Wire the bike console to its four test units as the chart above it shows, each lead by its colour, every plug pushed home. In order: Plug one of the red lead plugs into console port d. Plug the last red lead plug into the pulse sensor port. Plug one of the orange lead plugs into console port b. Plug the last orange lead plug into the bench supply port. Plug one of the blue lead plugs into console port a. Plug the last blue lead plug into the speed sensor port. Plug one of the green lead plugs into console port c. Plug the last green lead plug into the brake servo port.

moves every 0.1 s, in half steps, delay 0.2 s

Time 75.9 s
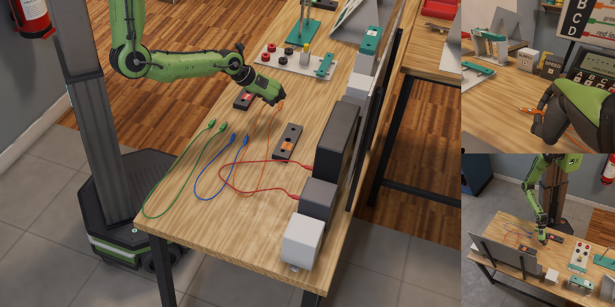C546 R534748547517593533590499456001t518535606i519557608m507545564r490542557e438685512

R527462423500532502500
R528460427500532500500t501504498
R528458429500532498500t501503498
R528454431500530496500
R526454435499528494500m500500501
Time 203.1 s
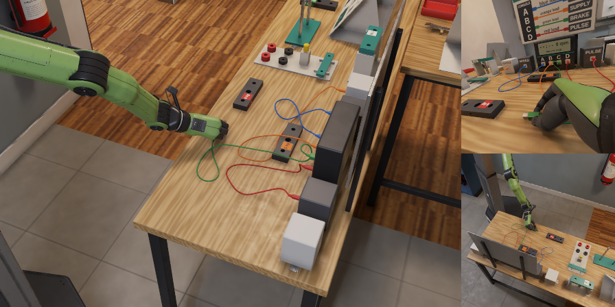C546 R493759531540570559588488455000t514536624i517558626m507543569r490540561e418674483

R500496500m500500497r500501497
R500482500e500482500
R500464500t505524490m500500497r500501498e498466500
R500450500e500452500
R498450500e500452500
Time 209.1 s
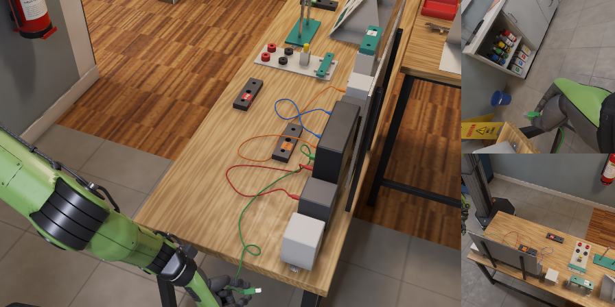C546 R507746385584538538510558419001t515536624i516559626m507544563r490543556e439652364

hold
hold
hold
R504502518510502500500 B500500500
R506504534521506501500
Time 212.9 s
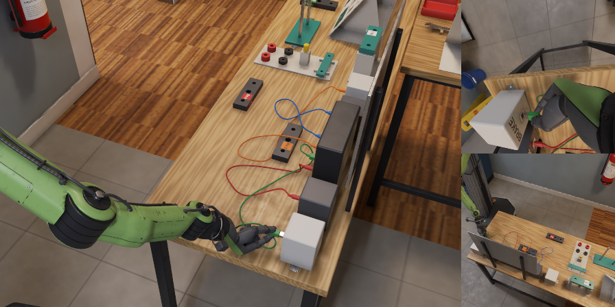C546 R524750426593509536492600498001t515536624i516559626m507544563r490543556e436673380

R509498495506500501500
R510498497506500501500
hold
hold
hold
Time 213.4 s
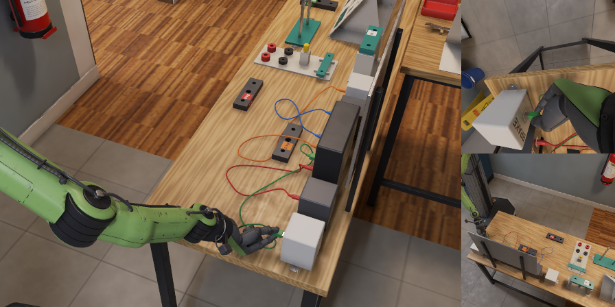C546 R525750425593508537491600501000t514536624i516559626m507544563r490543556e436674381

R503500498t504521492i504478491
Rt505526489i505473488
R508500497
R509498495502500499500t505526489i505473487
R511496494
R511496494
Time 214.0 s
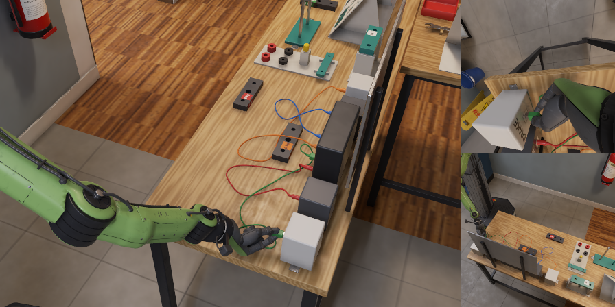C546 R526750425593508537491600502000t514537624i516558626m507544563r490543556e436674381

R512496496
R515494496
R516494495500502497500
R518494494
R519494492
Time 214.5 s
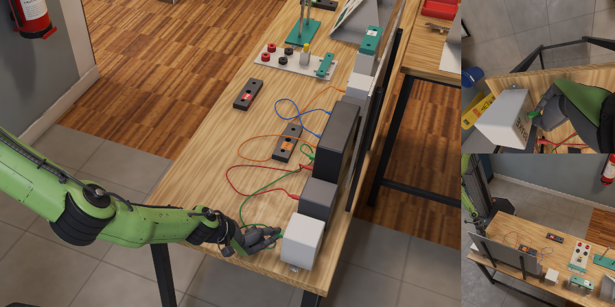C546 R527750424593507537491600503000t513538624i516559626m507544563r490543556e436674382

R521494491498500497500t505525489
hold
hold
hold
R506498498
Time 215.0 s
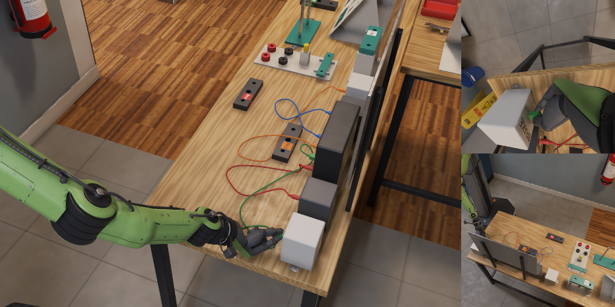C546 R528750424593506537492600503000t513539623i515560626m507544563r490543556e436674382

R500500500500500500500t504518493i504477491
Rt501506498i501492498
Rt499500500i500501500
Rt500499500i500503500
Rt500498500i499504500
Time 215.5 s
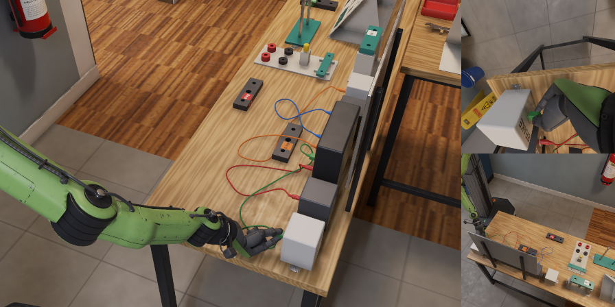C546 R528750424593507537492600503001t513537624i515561626m507544563r490543556e436674382

Rt500496500i499504500
hold
Rt501497500i500501500m500500502r500499502
Rt502497500i500499499m500500504r500499505
R498500501i500498499m500499504r500497507
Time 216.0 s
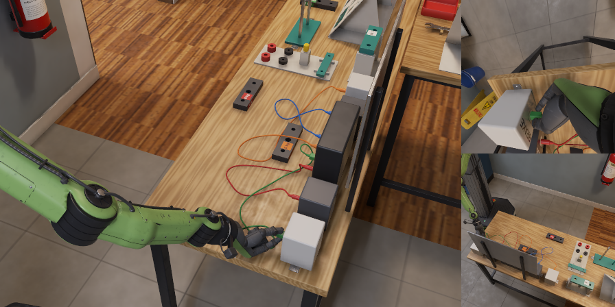C546 R528750424593507537492600503007t513533624i515566626m507544564r490543557e436674382

Rm500499507r500498507
R493500498498500501500i500499500m500500505r500499505
R487498493500500503500
R480496488498500504500t501499500m499500502
R472496481496500505500m499500502r500500501
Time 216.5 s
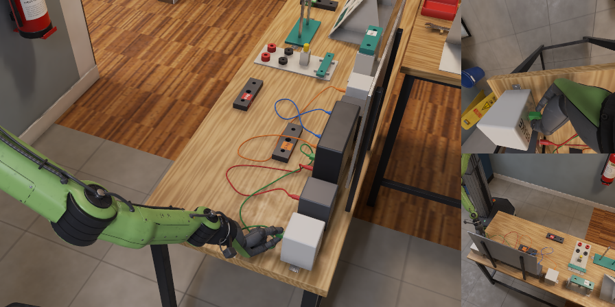C546 R526750423593508537490600502008t514531624i515564626m507544571r490540565e436673381

R469496476495502506500
R466492476493504508500t500495501i500504500m500500502
R453480486492508506500t500487501i500513500
R440466498491512505500t500484501i500516500
R427456514493514501500t500488500i500512500
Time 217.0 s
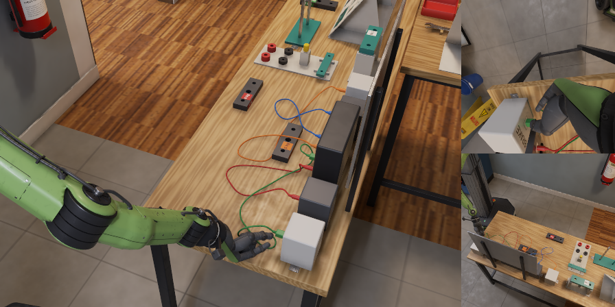C546 R518748418593515534485599498015t515526625i515568626m506543574r490540566e439663373

R418454521494514499500
R416456522498512497500
R418462515498510497500
R432470507498508497500t500499500
R450478504500506497500
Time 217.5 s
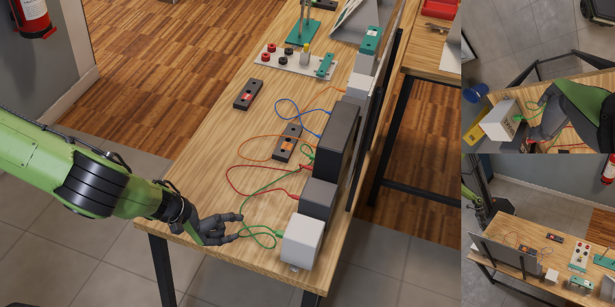C546 R498737422596516523485599495033t515514625i515580626m506543574r490540566e448645376

R473488501
R490494500
hold
R500500500500500500500
hold
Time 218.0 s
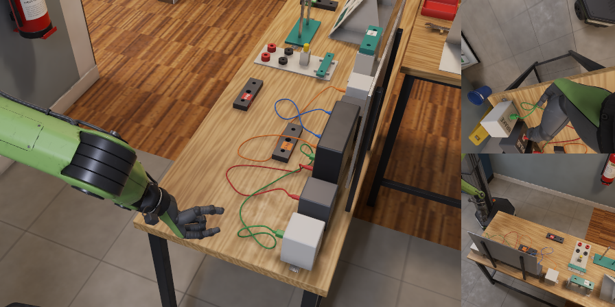C546 R491734423597515520486599495033t515513625i515580626m506543574r490540566e450641379

hold
hold
hold
hold
hold
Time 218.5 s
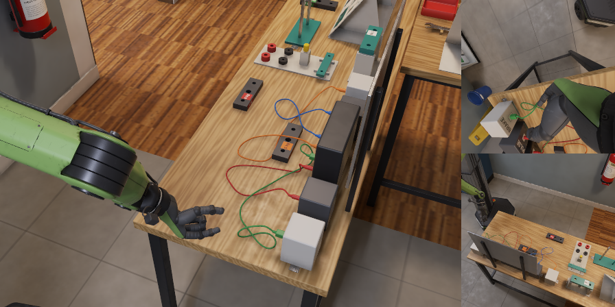C546 R491734423597515520486599495033t515513625i515580626m506543574r490540566e449642379

hold
hold
hold
hold
hold
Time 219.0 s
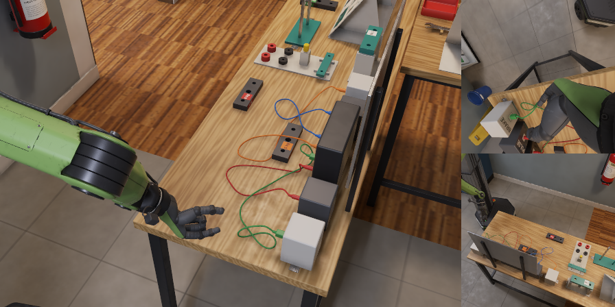C546 R491734423597515520486599495033t515513625i515580626m506543574r490540566e449642379

done
